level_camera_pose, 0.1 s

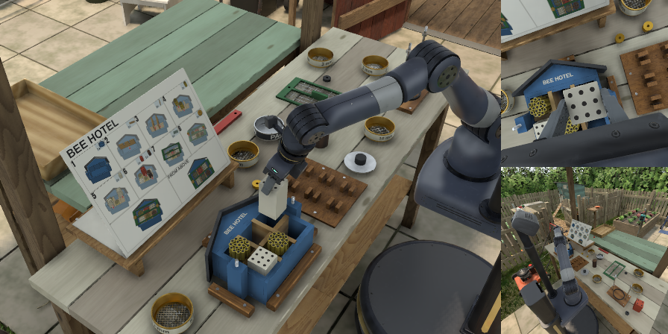R 55 928 963, -28 94 19, 57 0 82, 51. Base. Camera 1139, 0 67 74, 100 0 0
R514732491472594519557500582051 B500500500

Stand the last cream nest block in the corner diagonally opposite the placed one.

R514735490472594519557500582045
